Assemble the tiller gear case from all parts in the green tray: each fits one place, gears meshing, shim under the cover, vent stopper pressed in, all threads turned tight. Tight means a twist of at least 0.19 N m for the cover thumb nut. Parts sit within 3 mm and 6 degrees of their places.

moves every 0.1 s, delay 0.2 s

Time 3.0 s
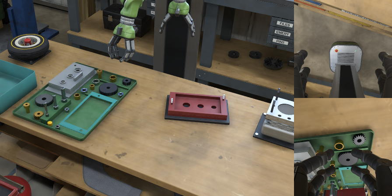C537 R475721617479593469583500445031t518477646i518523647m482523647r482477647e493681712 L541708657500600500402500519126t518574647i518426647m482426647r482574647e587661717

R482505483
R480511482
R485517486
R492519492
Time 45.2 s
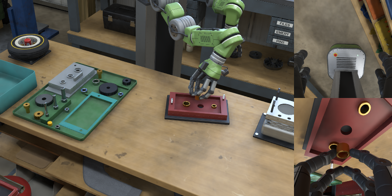C537 R554727559454586478544501410020t518483647i518519646m482506645r482494645e544693636 L603742657500600500415500447126t518574647i518426647m482426647r482574647e595696732

R499508501
hold
hold
hold
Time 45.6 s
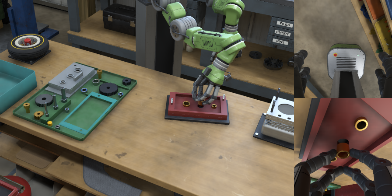C537 R558733559455586478544500410020t518483647i518519646m482506645r482494645e545694636 L603742657500600500415500447126t518574647i518426647m482426647r482574647e595696732

hold
hold
R498499501
hold
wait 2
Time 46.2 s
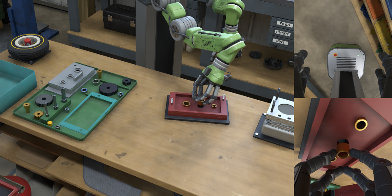C537 R558733559455587478544500410020t518483647i518519646m482506645r482494645e545694636 L603742657500600500416500447126t518574647i518426647m482426647r482574647e595696732

R501502502497500505500
R501505502495500508500
R501506502496500507500
R501504502
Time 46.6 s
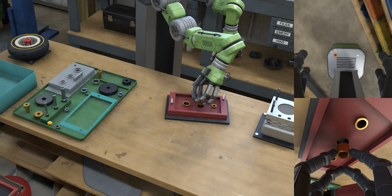C537 R558734559453585477544500410020t518483647i518519646m482506645r482494645e545694637 L603742657500600500415500447126t518574647i518426647m482426647r482574647e595696732

R501502502
R501501502
R502500503
R502500503500500499500
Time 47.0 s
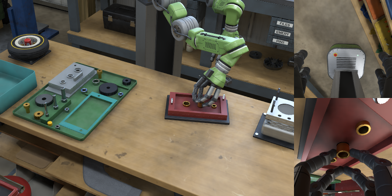C537 R558736559448581474544500410020t518483647i518519646m482506645r482494645e547695638 L603742657500600500415500447126t518574647i518426647m482426647r482574647e595696732

R500500501502500497500
R497500500503500494500
R496501499503500493500
R496501499503500494500
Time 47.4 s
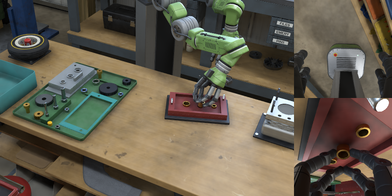C537 R559736559449582475544500410020t518483647i518519646m482506645r482494645e547695638 L603742657500600500415500447126t518574647i518426647m482426647r482574647e595696732

R498501500
R499501501
hold
hold
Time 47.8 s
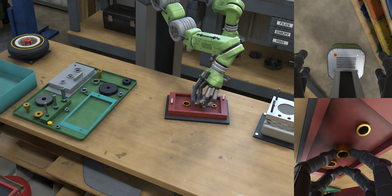C537 R558737559456587478544500410020t518483647i518519646m482506645r482494645e544695637 L603742657500600500415500447126t518574647i518426647m482426647r482574647e595696732

hold
hold
Rt500505499i500493498m500495498r500505498
Rt499500500i500499500m500499500r500501500
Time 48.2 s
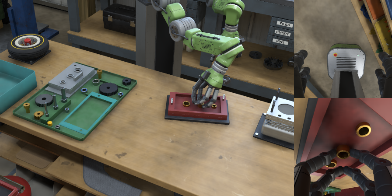C537 R558738559456587478544500410020t518483647i518519646m482506645r482494645e544695637 L603742657500600500415500447126t518574647i518426647m482426647r482574647e595696732

Rt500499500i500501500m500501500r500499500
Rt500498500i500502500m500502500r500498500
Ri500502500m500502500
Rt500498500i500503500m500503500r500497500
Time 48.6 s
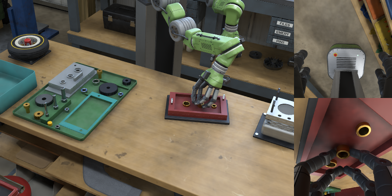C537 R558737559456587478544500410022t518482647i518519647m482507646r482494646e544695637 L603742657500600500415500447126t518574647i518426647m482426647r482574647e595696732

Rt500493499i500507500m500511500r500489500
Ri500508500m500513501r500487501
Rt501495500i500508500r500489501
Rt501501500
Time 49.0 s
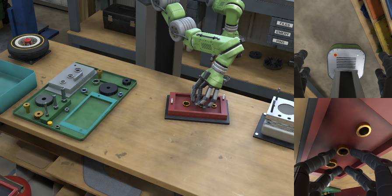C537 R558738559456587478544500410028t518479647i518522646m482511646r482489646e544695637 L603742657500600500415500447126t518574647i518426647m482426647r482574647e595696732

Rt500503500r500497500
Rt500502500i500500501
Rt500502500i500496500m500501500
hold
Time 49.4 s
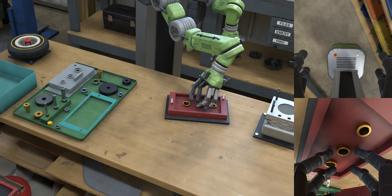C537 R558738559456587478544500410038t519475646i518529646m482521647r482479647e544695637 L603742657500600500415500447126t518574647i518426647m482426647r482574647e595696732

Ri500495500
Ri500499500m500499500r500501500
R499498501t500504499i500494498m500493498r500506498
R499491501t500500501i500496500m500501500r500499500
R498482501t500499500i500497500m500502500
R494474500i500500501
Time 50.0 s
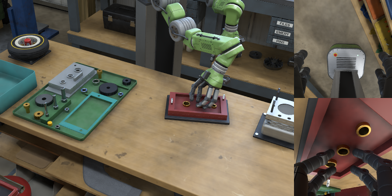C537 R558737559456587478544500410031t519478646i518525646m482521646r482479646e544695637 L603742657500600500415500447126t518574647i518426647m482426647r482574647e595696732

R487471499t500503500i500499501m500498501r500502501
R475470497t500504500i500496500m500496500r500504500
R463472495500499500500t500504500i500495500m500495500r500505500
R452480493t500504500i500495500m500495500r500505500
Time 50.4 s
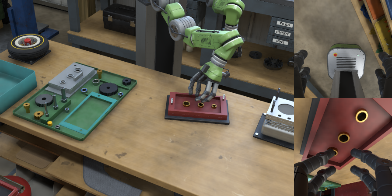C537 R555728558456587478544500410028t519478646i518522647m482522647r482478646e544694636 L603742657500600500415500447126t518574647i518426647m482426647r482574647e595696732

R446488492501499501500t500503500i500496499m500495499r500504499
R444495491501499501500t500501500i500498500m500498500r500502500
R444498491500499501500t500502499i500496499m500496499r500503499
R444499492500499501500t500505498i500492497m500492497r500508497
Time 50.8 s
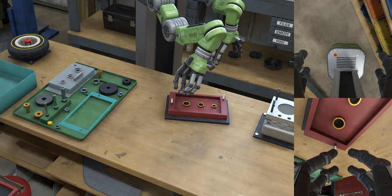C537 R537720556457587477546500411017t519483646i518517647m482516647r482484646e535695635 L603742657500600500415500447126t518574647i518426647m482426647r482574647e595696732

R444499492t500501500i500499500m500498500r500501500
R444499492499499500500t500499501i500502501m500503501r500498501
R443499492499498500500
R444499492
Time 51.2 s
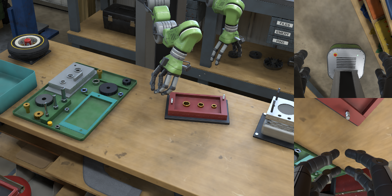C537 R513720553457587477547500412008t519487645i518511645m482510645r482489645e524698635 L603742657500600500416500447126t518574647i518426647m482426647r482574647e595696732

R444499492500499501500
R444498492500499501500
R445499492499498501500i500501500
R444498492
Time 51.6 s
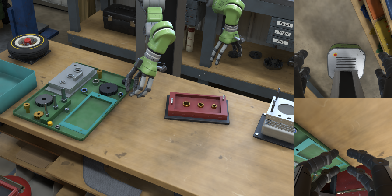C537 R490720549457587476549500413014t519485646i518515646m482515646r482485646e513699634 L603742657500600500416500447126t518574647i518426647m482426647r482574647e595696732

R444498492499498500500
R444498493
R445498492500499501500
R444498492500499501500
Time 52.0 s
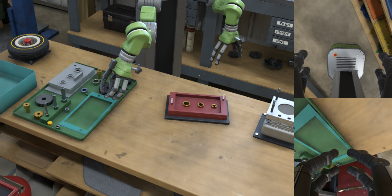C537 R469720546457587475551500414015t519485646i518515646m482515646r482485646e502697631 L603742657500600500415500447126t518574647i518426647m482426647r482574647e595696732

R445498492499498501500
R445498492
R445499492499498500500
R444498492
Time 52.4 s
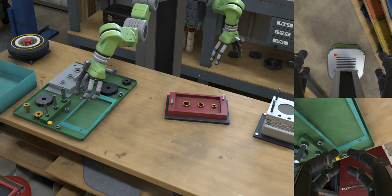C537 R442720543458587475553501415015t519485646i518516646m482515646r482485646e491692628 L603742657500600500415500447126t518574647i518426647m482426647r482574647e595696732

R446498493499498500500
R453498494
R463498495499499501500
R474497496499499501500
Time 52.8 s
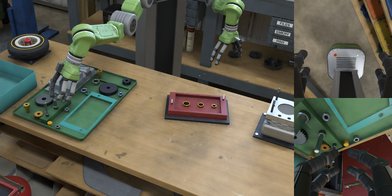C537 R419720540459587474554500416015t519485646i518516646m482515646r482485646e478681624 L603742657500600500415500447126t518574647i518426647m482426647r482574647e595696732

R484498498
R493498500
hold
R501498501
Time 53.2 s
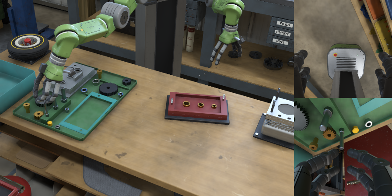C537 R406720538459587473555500417015t519485646i518516646m482515646r482485646e471672622 L603742657500600500415500447126t518574647i518426647m482426647r482574647e595696732

hold
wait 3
R502498502
hold
hold
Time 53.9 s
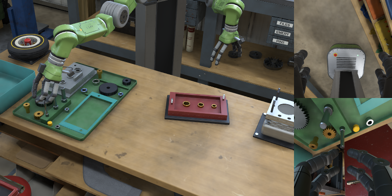C537 R406720538458587472555500417015t519485646i518516646m482515646r482485646e471672622 L603742657500600500415500447126t518574647i518426647m482426647r482574647e595696732

hold
R500506502
R500513502
R499517502
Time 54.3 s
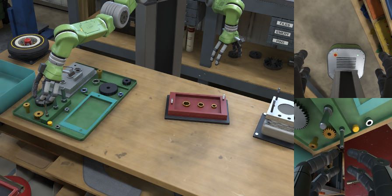C537 R406719538458587472555500417015t519485646i518516646m482515646r482485646e471672622 L603742657500600500415500447126t518574647i518426647m482426647r482574647e595696732

R499516501
R500514501
R501510502
R501507502
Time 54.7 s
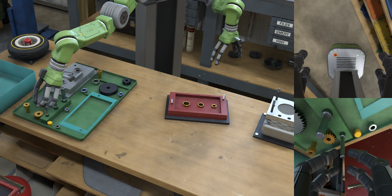C537 R406726538458587473555500417015t519485646i518516646m482515646r482485646e471672622 L603742657500600500415500447126t518574647i518426647m482426647r482574647e595696732

R501505502
hold
hold
hold
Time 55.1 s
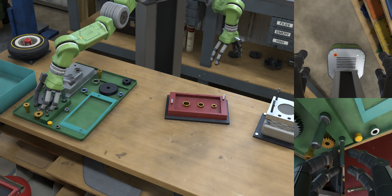C537 R406730538458587472555500417015t519485646i518516646m482515646r482485646e471672622 L603742657500600500415500447126t518574647i518426647m482426647r482574647e595696732

Rt500502500i500498500m500498500r500502500
Rt500505500i500496500m500495500r500504500
Ri500496500
Rt500505500i500495500m500495500r500504500
Rt500505500i500495500m500495500r500504500
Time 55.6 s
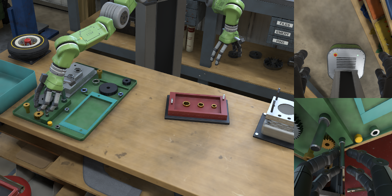C537 R406730538458587472555500417010t519488647i518513646m482512647r482487646e471673622 L603742657500600500415500447126t518574647i518426647m482426647r482574647e595696732

Rt500499500i500501500m500495500r500504500
R500499502i500500499m500495500r500504500
Rt500499499i500500499r500505500
Rt500506498i500493498m500495498r500504498
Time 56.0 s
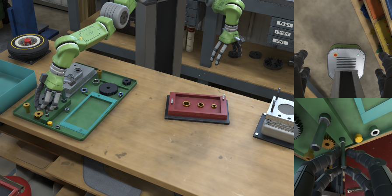C537 R406730538458587472555500417007t519489647i518512647m482507647r482492646e471673622 L603742657500600500415500447126t518574647i518426647m482426647r482574647e595696732

Rt500512496i500484494m500486493r500513493
Rt500517493i500476489m500478487r500521488
Rt500517491i500475487m500477486r500522487
Rt500517491
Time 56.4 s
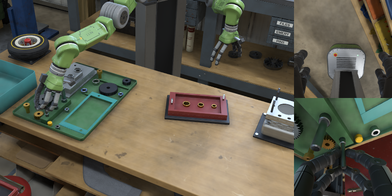C537 R406730538458587472555500417005t519491646i518511646m482505647r482493646e471672622 L603742657500600500415500447126t518574647i518426647m482426647r482574647e595696732

hold
hold
R501496502
R501493502t500512495i500482492m500485492r500515493
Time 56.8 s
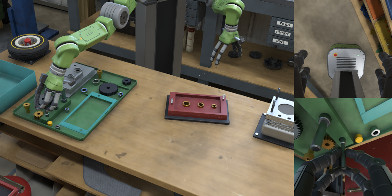C537 R406730538458587472555500417003t519492646i518510646m482504646r482494645e471673622 L603742657500600500415500447126t518574647i518426647m482426647r482574647e595696732

R501490502t500507497i500488495m500491496r500509496
R500489502
R500487502
R500484502
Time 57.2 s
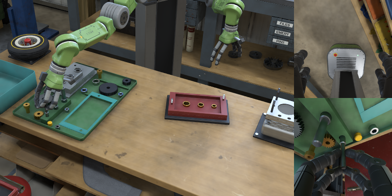C537 R406728538458587472555500417004t519491647i518510646m482505646r482494646e471673622 L603742657500600500415500447126t518574647i518426647m482426647r482574647e595696732

R501481501
R503478502t500509496i500487494m500489494r500511495
R512477504t500511495i500484493m500486493r500513494
R523479505t500513494i500482491m500484491r500515492
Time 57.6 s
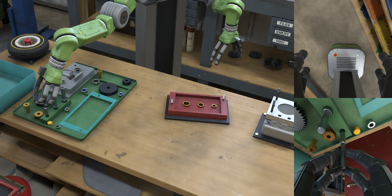C537 R406722538458587472555500417004t519491647i518510646m482505646r482494646e471672622 L603742657500600500415500447126t518574647i518426647m482426647r482574647e595696732

R537485507500501500500t500514493i500480490m500482490r500518491
R548493508501502500500t500516492i500478488m500480488r500520489
R554498509t500517491i500475487m500478487r500522488
R556499509
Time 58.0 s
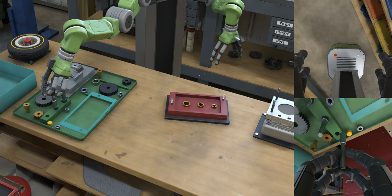C537 R417715539458586472555500416003t519491646i518510646m482505646r482494645e476678623 L603742657500600500415500447126t518574647i518426647m482426647r482574647e595696732

R557499510500502499500
R558499510
R557499509501502500500
R558500509
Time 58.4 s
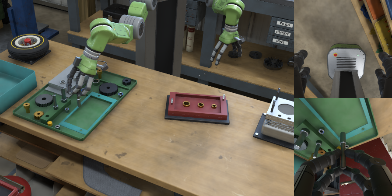C537 R440714542458587473553499415003t519491646i518510646m482504645r482494645e488688626 L603742657500600500416500447126t518574647i518426647m482426647r482574647e595696732

R558500509501502500500
R558500510
R557499509
R557499509500502499500
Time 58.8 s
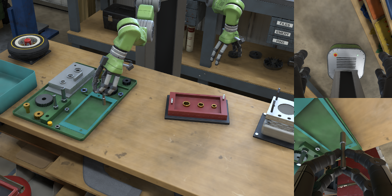C537 R464714544457586474552500414003t519491646i518510646m482504645r482494645e500694629 L603742657500600500415500447126t518574647i518426647m482426647r482574647e595696732

R558499509
R558499510
R557499510501501500500
R557499510501502500500
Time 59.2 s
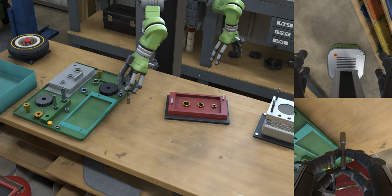C537 R488714547457587475550500413003t519491646i518510646m482504645r482494645e511696631 L603742657500600500415500447126t518574647i518426647m482426647r482574647e595696732

R557499509
R557499509500501500500
R557499510500501500500
R557499510500502499500
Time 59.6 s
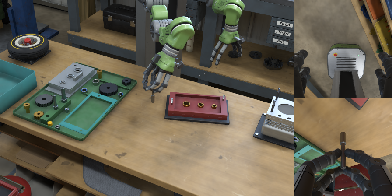C537 R511714550456587476548500413003t519491646i518510646m482504645r482494645e522695632 L603742657500600500415500447126t518574647i518426647m482426647r482574647e595696732

R556499509
R556499509500501500500t499512495i501483492m500485492r500515493
R556498510500501500500t499510496i501485494m500487494r500512494
R556498510t500508497i501488495m500491496r500509496
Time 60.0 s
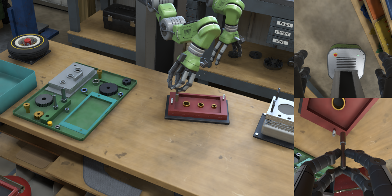C537 R532715552456587477547500412003t519491646i518510646m482504645r482494645e534691632 L603742657500600500415500447126t518574647i518426647m482426647r482574647e595696732

R556499510500501499500t500510496i501486494m500488495r500512495
R555499509500501499500t500509496i501487494m500489495r500510495
R546503508500501499500t500511495i501484493m500487493r500513494
R535508507t500513494i501482491m500484491r500515492
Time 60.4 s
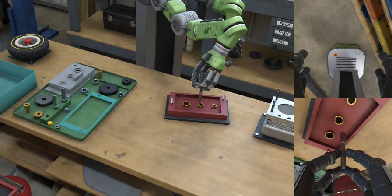C537 R556715555455586478545501411004t519491647i518510647m482505646r482494646e546685631 L603742657500600500415500447126t518574647i518426647m482426647r482574647e595696732

R519512505t500514493i501480490m500482490r500518491
R507512502t500516492i501477488m500480489r500520489
Rt500517491i501475487m500478487r500522488
R498502501t500512494i501482491m500485492r500515492
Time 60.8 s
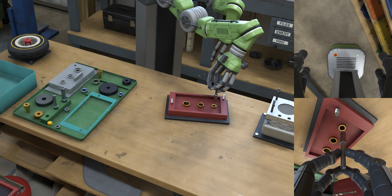C537 R572718557455587478544501410003t519491647i518510646m482504646r482494646e554680631 L603742657500600500415500447126t518574647i518426647m482426647r482574647e595696732

Rt500507497i501488495m500491496r500509496
Ri501488495
Ri501488495
Ri501488495
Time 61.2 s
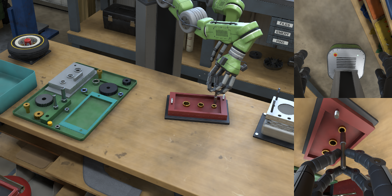C537 R572720557455587478544500410004t519491647i518510646m482505646r482494646e554681631 L603742657500600500415500447126t518574647i518426647m482426647r482574647e595696732

hold
R498499501
hold
R498498502
R499498502
hold
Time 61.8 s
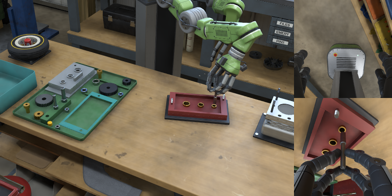C537 R571720557455587478544500410004t519491647i518510646m482505646r482494646e554681631 L603742657500600500415500447126t518574647i518426647m482426647r482574647e595696732

R500502501
R499507502501500500500
R499510502
R499508502
